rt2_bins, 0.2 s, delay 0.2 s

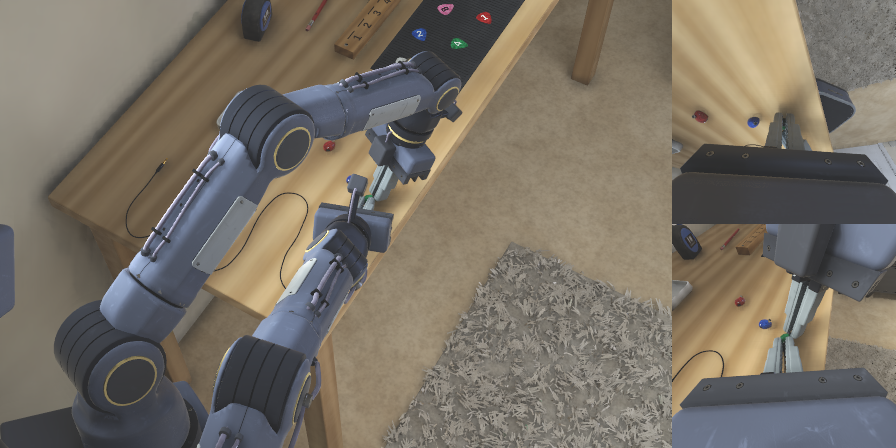R 440 475 17, 36 74 -57, 90 -43 0, 5. L 470 496 18, -36 -10 -93, 29 -96 -1, 5. Camera 250 -393 1334, 9 54 -84, 97 -23 -4

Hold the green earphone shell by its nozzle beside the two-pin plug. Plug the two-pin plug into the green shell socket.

0 127 125 128 128 128 130 255 129 130 128 128 128 128 255
